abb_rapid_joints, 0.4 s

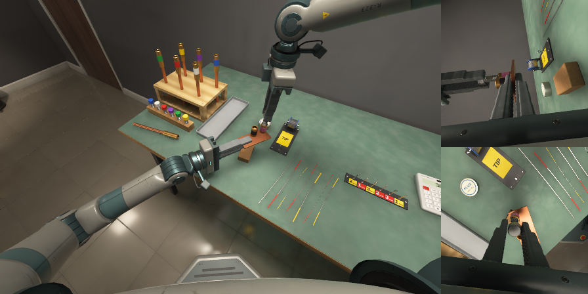R joints 125 33 -127 110 -66 67 159, 562 -182 198, 0 2 -100, -99 11 1, 25. L joints 29 28 -59 120 -145 17 -83, 520 -120 115, 39 -92 -1, -1 0 -100, 6. Torso joints 640. Camera 131 -5 579, 62 -4 -78, -6 -100 0
T_ROB_R: MoveAbsJ [125.3,33.4,-126.6,110.1,-65.6,66.6,158.8], vmax, fine, tool0;
T_ROB_R: g_MoveTo 25.5;
T_ROB_L: MoveAbsJ [29.4,28.1,-59.2,119.8,-145.3,17.4,-83.5], vmax, fine, tool0;
T_ROB_L: g_MoveTo 5.6;
Set_torso [640.3];

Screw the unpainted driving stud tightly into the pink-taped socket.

T_ROB_R: MoveAbsJ [125.3,33.5,-126.6,110.0,-65.3,66.7,159.5], vmax, fine, tool0;
T_ROB_R: g_MoveTo 33.8;
T_ROB_L: MoveAbsJ [29.3,28.2,-59.3,119.8,-145.3,16.9,-83.7], vmax, fine, tool0;
T_ROB_L: g_MoveTo 0.0;
